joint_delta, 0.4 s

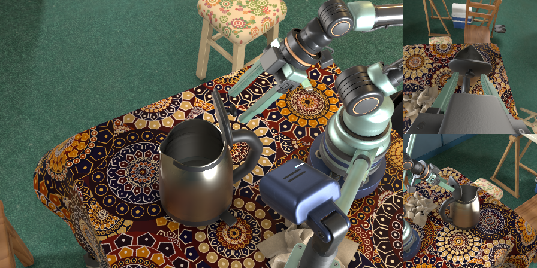R joints -40 -59 144 56 -7, 212 176 1093, 47 39 -79, 71 -71 7, 50. Camera -9 736 1844, 27 -51 -82, -88 -48 0

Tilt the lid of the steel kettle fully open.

R501464422614499500
